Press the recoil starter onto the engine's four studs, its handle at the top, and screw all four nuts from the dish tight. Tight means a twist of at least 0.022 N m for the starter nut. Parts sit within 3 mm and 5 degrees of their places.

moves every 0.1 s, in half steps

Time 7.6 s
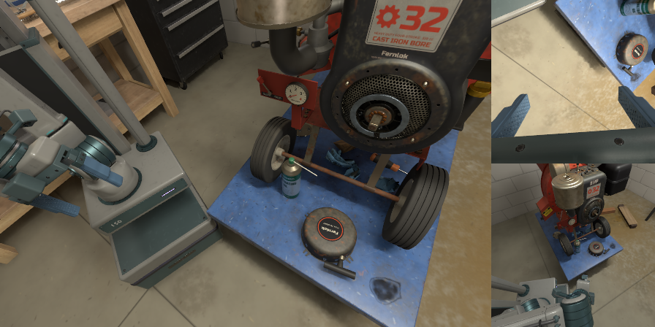C551 R418583304534594501589467533110e339521369

R501546498465456520500
R501548498465456523500
R503550499469456525500e505498489
R503548499473460523500
R501532498483474515500
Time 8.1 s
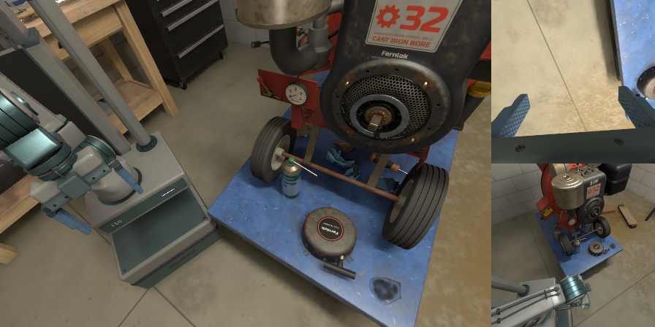C551 R419596304518597484572498570110e340521367

R500512500
hold
hold
B501500503
B505500512
B510500526
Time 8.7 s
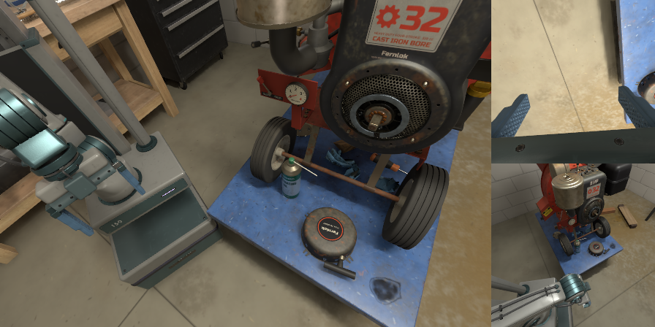C551 R420596304517597483570500571110e341521366

B515501541
R502500501 B519501555
B523502565
B527502574
B529503580
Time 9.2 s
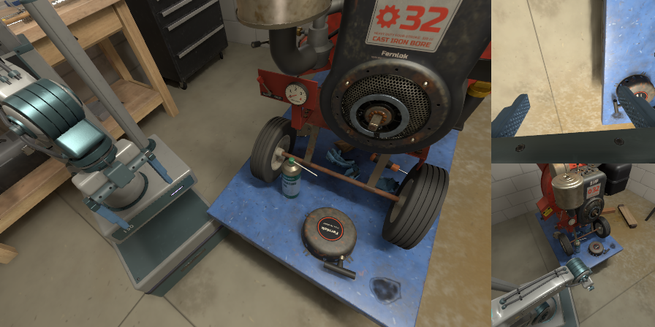C551 R438596309520597487556500583110e349521356

B531503584
B531503585
R502500501 B531503583
B529503579
R500500500 B527503572
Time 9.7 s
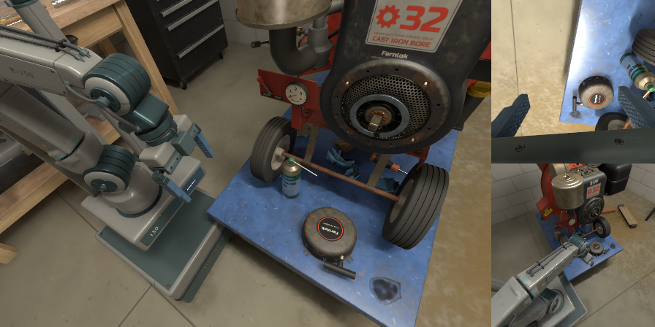C551 R464596324523597493530500595110e365521343

B524503562
B520502550
B515502537
B510502523
R499500497 B505502510
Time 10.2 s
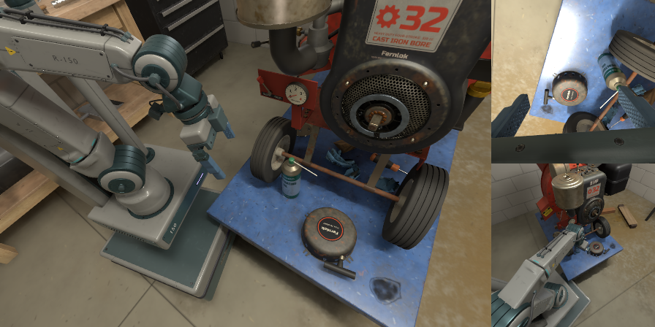C551 R476596336524597497513500599110e376521338

hold
hold
hold
hold
hold
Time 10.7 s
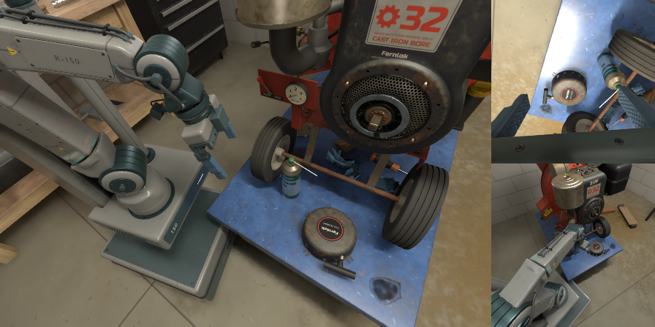C551 R477596335524597497513500599110e376521338

R524528482511534498460 B500500500
R548554465519568496460
R560568458524580497460
R558564457525582495462
R558566457525582495500
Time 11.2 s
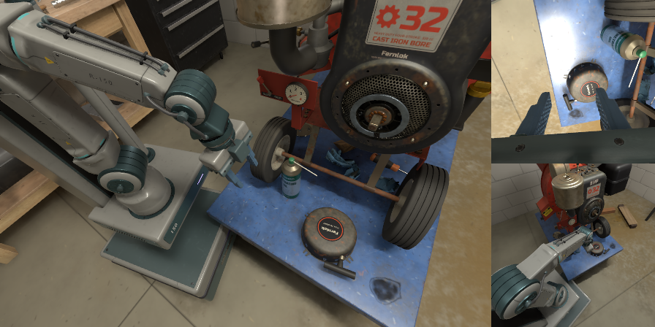C551 R488609327525597500562484577040e393519342

R560566458526582498500
R560564458526582498500
R560564458526582498500
R558564457527580496500
R559566455527580499500
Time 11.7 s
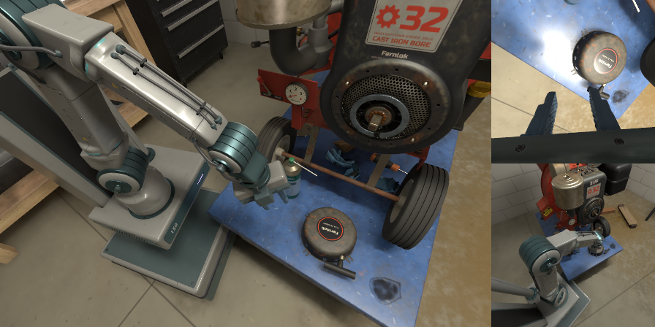C551 R504627316528596503596472508039e420521343

R558566457527582499500
R560566458527582499500
R558564457529580500500
R560564458529580500500e593550488
R560564458528580502500
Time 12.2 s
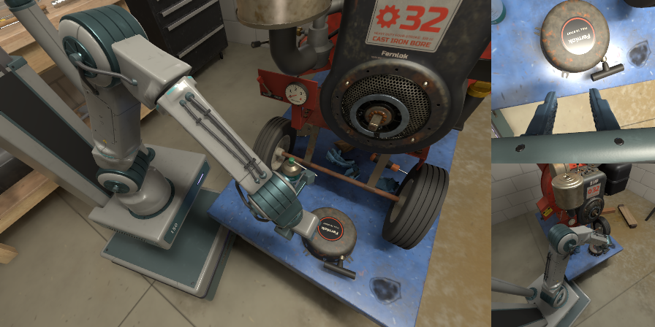C551 R519644305530595507573482434039e446532340

R558566460529578503500
R558566457531578501500
R560564458529580503500
R560564461531580504500
R560564461531578504500
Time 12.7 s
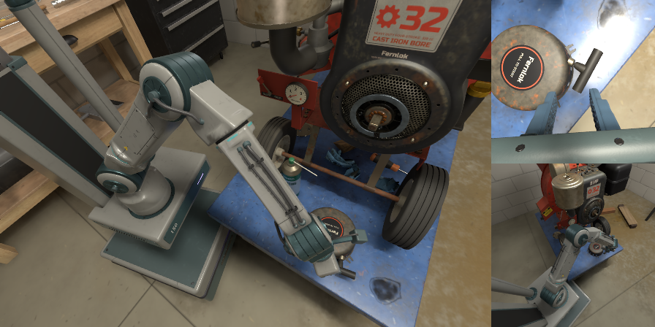C551 R534660295532594510516505401039e467551334

R558564457531578504500
R556560460528574505500
R536538476518546502500
R512512493507516500500
hold
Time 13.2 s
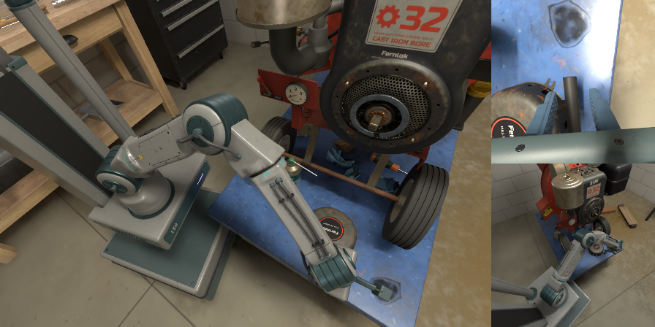C551 R546674286534593512460527412039e477566329

hold
R502500501
hold
R505514503
R515538510
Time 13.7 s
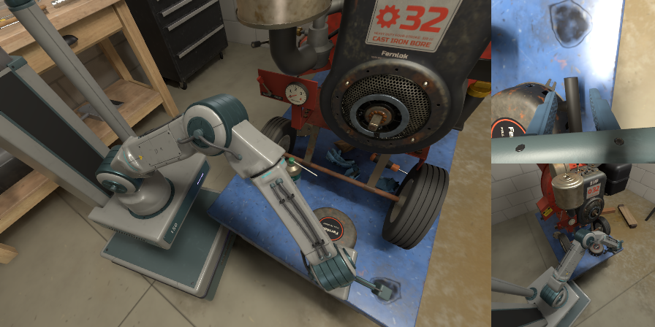C551 R547676286535593512460527412039e477567329

R521556512
R521556512
R516542506
R509524504
R503510502
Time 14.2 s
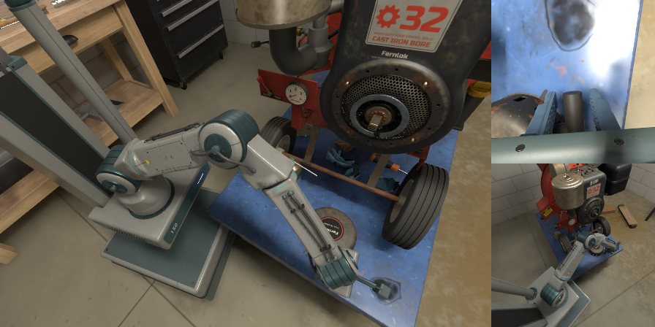C551 R551687289534593513460527412039e482576328

hold
hold
R501500498500500500495
hold
R498500499500500500495
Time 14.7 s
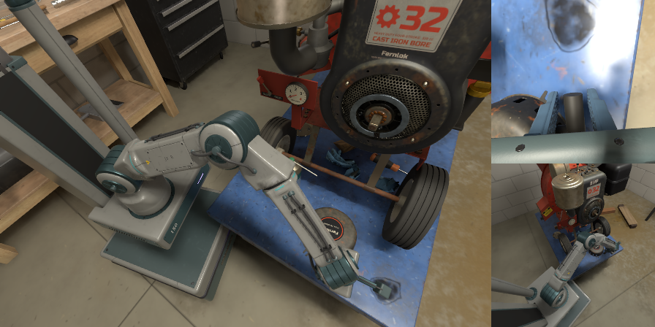C551 R551688289535593513460527412029e482576328

hold
R500500500500500500495
hold
R500500500500500500495
hold
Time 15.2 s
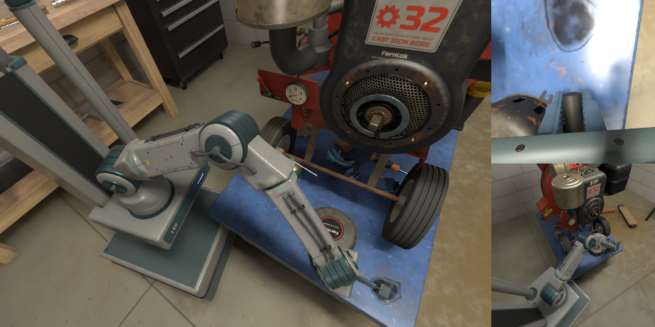C551 R551688289535593513460527412020e482576328

R500498500500500500495
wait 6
R500496500
hold
hold
R504472498497492498500
R506444494492484494500
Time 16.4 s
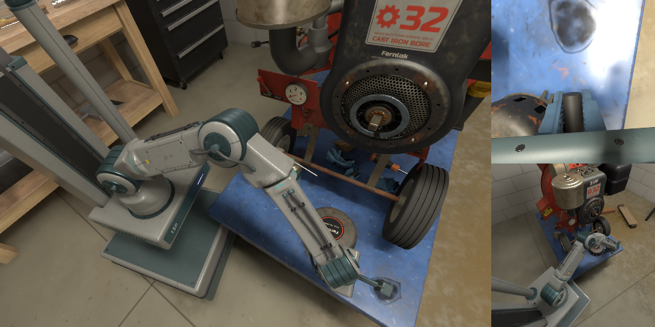C551 R552684288535593512464525410020e482575328

R507432486489470495500
R506436480491458496500
R500438478492448494500e484480477
R493434481491444492500
R484436492491446492500
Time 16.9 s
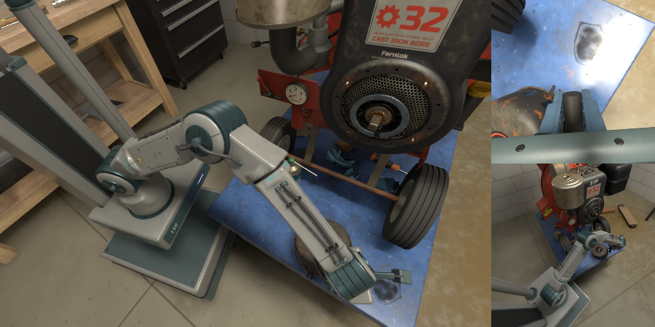C551 R552669284535592516500517401020e477567326

R476438503492454490500
R475444519492470490500
R476450532492484490500
R476454542494492491500
R476458546496494492500
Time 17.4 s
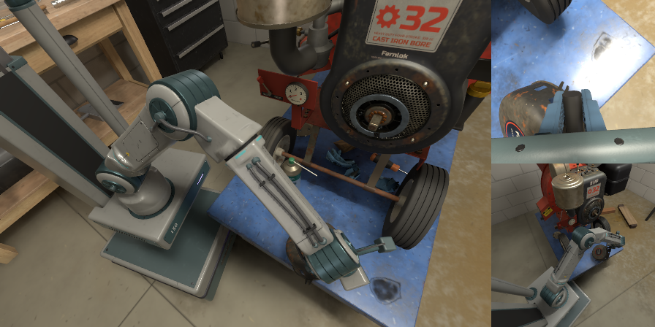C551 R545654291540590517527506404020e467553328

R476464549493496493500
R476470549493496493500
R474472553496496492500
R474478550496496492500
R483488532
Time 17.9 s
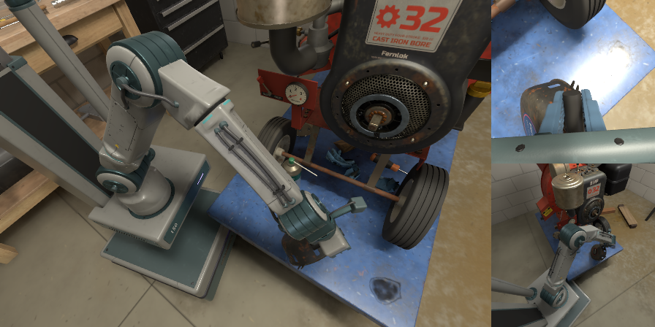C551 R540646303546588512531497405019e456540336

R494498513500498500500
hold
R498502499
R497502501
R493496517497498501500
R488492535493498500500
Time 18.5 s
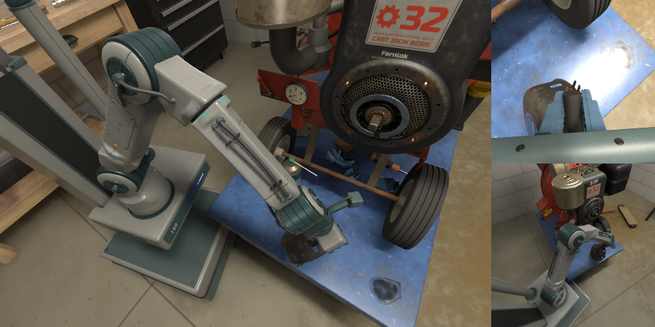C551 R539645306546588512532495406020e454539338

R484490545491496499500
R484492545491496499500
R486494546491496499500
R489496545492498502500
R489496545492496502500
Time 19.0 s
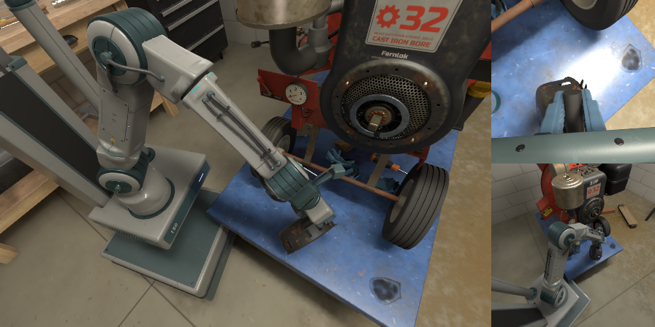C551 R535644318546589504535486408020e449534346

R488498547493496500500
R488500547491496499500
R486500546490496501500
R488504547490496501500
R488506543492496502500
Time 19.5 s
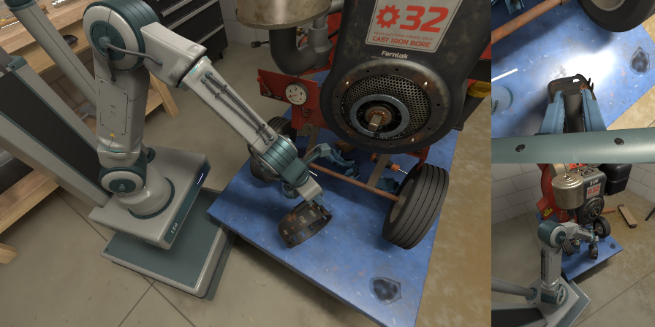C551 R531645330546589498539477411020e445532354

R492504526
hold
hold
R499502502502500501515
R500500500502500501522
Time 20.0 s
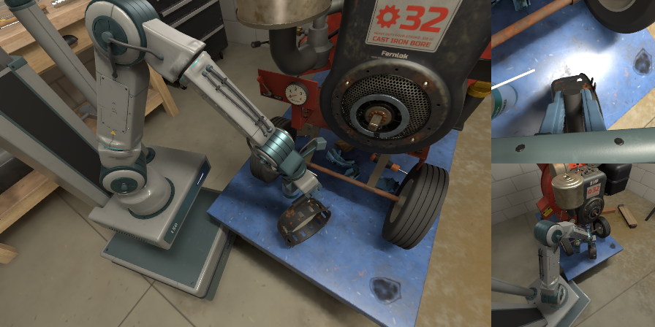C551 R530646334545589496540476412027e444532357

hold
R501498498500500500540
R498496496500500500540
R493494493502500501539
R486494488505496511500
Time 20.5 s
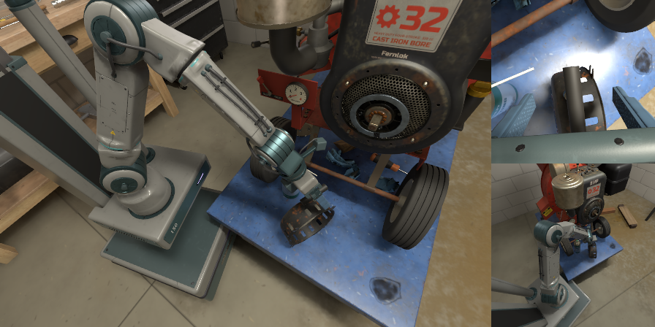C551 R530645333545589497540476412110e443532357

R480498487507494522500
R477500480508494527500
R474504475509494530500
R470510470509496530500
R471514471510498528500
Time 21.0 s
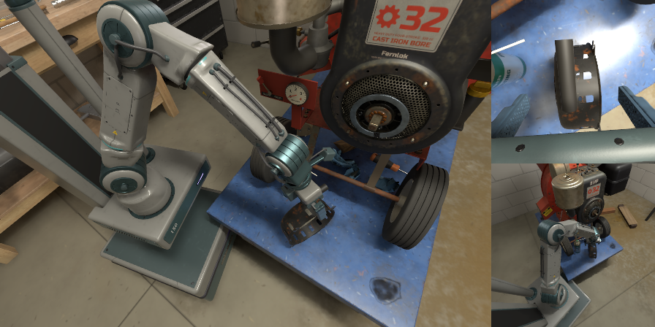C551 R524645328525597505548492413110e448535357

R482510480507500519500
R493504493
hold
hold
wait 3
R502502501
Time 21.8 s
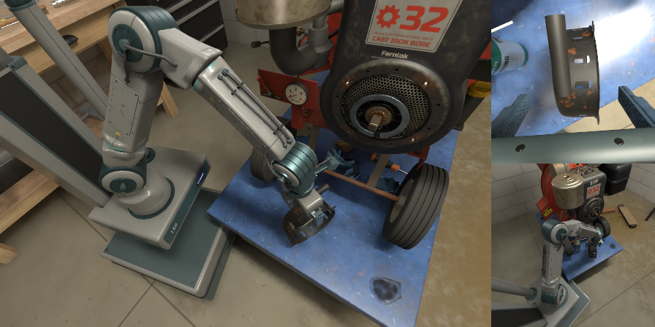C551 R521647325514599508549500413110e451537356

hold
hold
hold
R503520499
R506540499498502499500
R507550500
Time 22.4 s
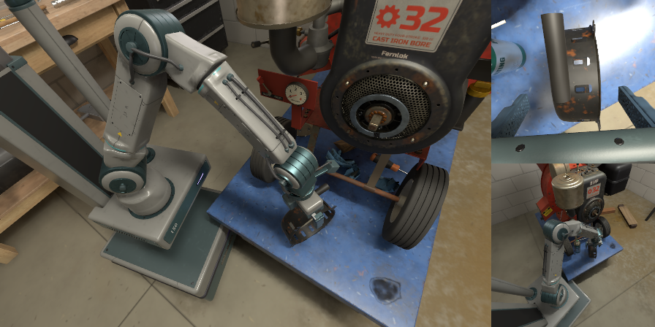C551 R522651325514599508548500412110e454539356

R506544502498502499500
R504530501
hold
hold
R502498501500500500460
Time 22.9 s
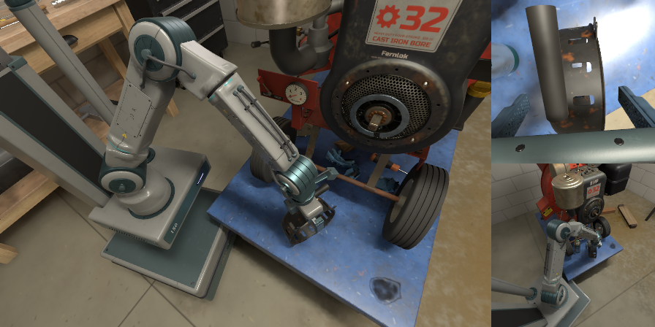C551 R523658325515599507548499412110e458541355

R502498501500500500460
R500500500500500500460
R500500500500500500460
R500500500500500500490
R500500500500500500490
R500500500500500500490
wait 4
